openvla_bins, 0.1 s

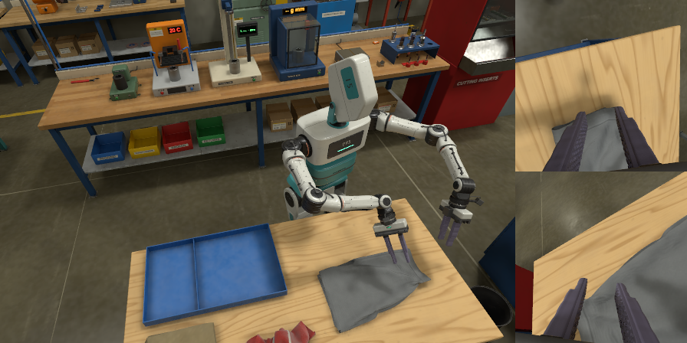R 601 369 1320, 32 95 1, -81 27 52, 40. L 818 299 1374, -8 93 36, 13 36 -92, 41. Base. Camera 1386, -4 -71 -70

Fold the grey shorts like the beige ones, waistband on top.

131 124 132 125 121 129 80 125 131 125 127 140 132 81 128 128 128
